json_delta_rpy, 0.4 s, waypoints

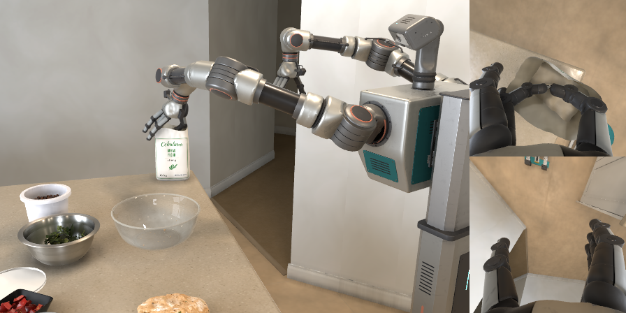R 648 19 259, 0 0 -100, 0 100 0, 126, tips 0 -75 145, 23 74 147, 0 74 147, -23 74 147. L 732 509 167, 41 14 -90, -2 -99 -16, 3, tips 0 13 129, 23 -77 145, 0 -8 131, -23 -78 145. Base. Camera -909 1290 652, 80 -52 -30, -55 -84 0

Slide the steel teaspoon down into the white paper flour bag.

{"right": {"position": {"x": 0.1, "y": 0.1, "z": 0.1}}, "left": {"position": {"x": 0.4, "y": 0.4, "z": -9.3}, "rotation": {"roll": -0.1, "pitch": -0.1, "yaw": 0.0}, "grip": 0.00, "thumb": {"thumb_x": 0.0, "thumb_y": -5.8, "thumb_z": -3.2}, "middle": {"middle_x": 0.0, "middle_y": 9.0, "middle_z": -5.3}, "ring": {"ring_x": 0.0, "ring_y": -0.3, "ring_z": 0.1}}}
